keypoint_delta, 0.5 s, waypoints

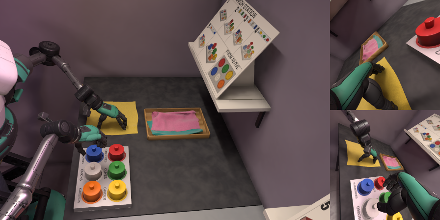R -203 759 675, 6 100 7, 61 -9 78, 44, tips 15 17 125, 21 77 125, 4 76 126, -13 77 122, -28 79 109. L -167 901 933, 3 100 2, -99 3 -11, 96, tips 16 12 122, 21 -106 124, 5 -106 125, -12 -107 122, -28 -104 102. Base. Camera 1694, 6 64 77, 100 -10 0

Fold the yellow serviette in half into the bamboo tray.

R501500500502500503497501496t500500500i500499500m500500500r500500500l500500499 L498505497502501498502500499t505496500i500500500m501501501l500500500 B500500500
